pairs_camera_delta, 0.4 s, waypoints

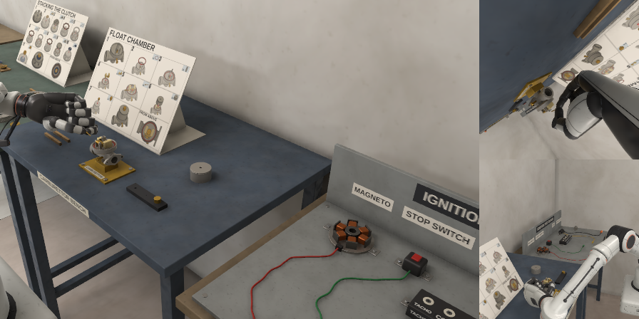R -413 -78 1310, 77 29 -57, 60 -3 80, 0, tips 24 56 155, 26 75 157, 9 64 89, -14 61 79, -31 59 72. Camera 717, 4 -86 -51

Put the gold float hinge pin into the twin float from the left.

position x=+2 y=+1 z=+0 rotation rx=+0.0 ry=+0.0 rz=+0.1 thumb thumb_x=+0 thumb_y=+3 thumb_z=-2 index index_x=+1 index_y=-3 index_z=-2 middle middle_x=+0 middle_y=-1 middle_z=+5 ring ring_x=+0 ring_y=-1 ring_z=+4 little little_x=+1 little_y=-1 little_z=+3
